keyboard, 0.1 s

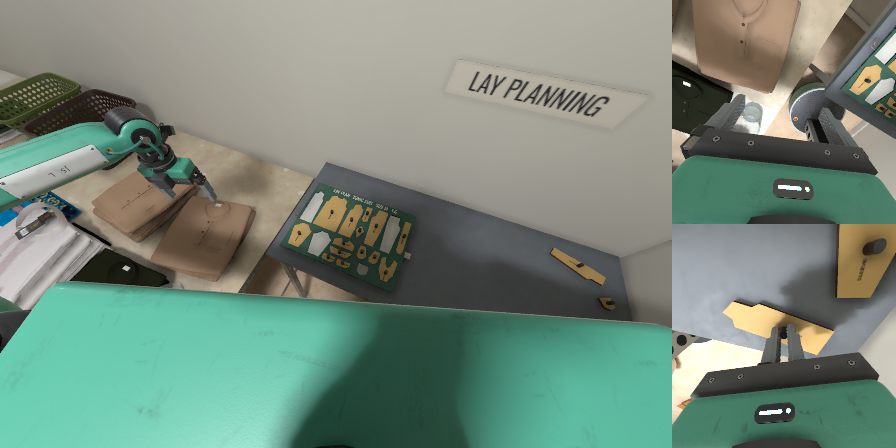R 699 724 -42, 1 100 1, 100 -1 6, 10. L -406 496 395, 0 100 0, 100 0 -7, 110. Base. Camera 746, 0 86 52, 100 0 0

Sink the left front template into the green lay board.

R> a1 r10 x10 L> d1
